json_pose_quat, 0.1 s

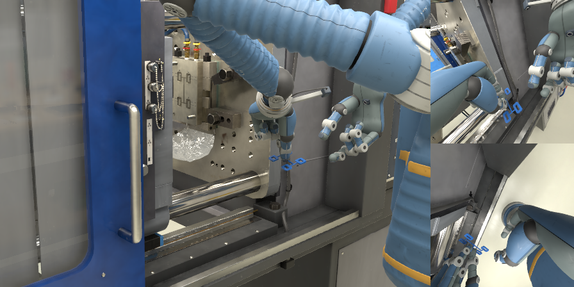R 477 -84 1211, 8 87 -49, -16 -47 -87, 30, tips 26 36 198, 27 114 200, 11 70 120, -18 65 107. L 569 14 1191, 6 -32 -94, -84 50 -22, 0, tips 27 -63 198, 30 -88 200, 11 -72 103, -19 -68 91. Camera -460 1254 1651, 70 -66 -27, -69 -73 2
{"right": {"position": [0.477, -0.084, 1.211], "rotation": [0.507, -0.857, 0.090, 0.007], "gripper": 0.030, "thumb": [0.026, 0.036, 0.198], "index": [0.027, 0.114, 0.200], "middle": [0.011, 0.070, 0.120], "ring": [-0.018, 0.065, 0.107]}, "left": {"position": [0.569, 0.014, 1.191], "rotation": [0.053, 0.475, -0.864, 0.159], "gripper": 0.000, "thumb": [0.027, -0.063, 0.198], "index": [0.030, -0.088, 0.200], "middle": [0.011, -0.072, 0.103], "ring": [-0.019, -0.068, 0.091]}}

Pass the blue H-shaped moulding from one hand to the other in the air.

{"right": {"position": [0.479, -0.082, 1.205], "rotation": [0.527, -0.835, 0.157, 0.012], "index": [0.027, 0.113, 0.200], "ring": [-0.019, 0.065, 0.106]}, "left": {"position": [0.550, 0.001, 1.193], "rotation": [0.076, 0.464, -0.867, 0.163], "thumb": [0.028, -0.070, 0.196], "index": [0.031, -0.083, 0.198], "middle": [0.011, -0.072, 0.102]}}
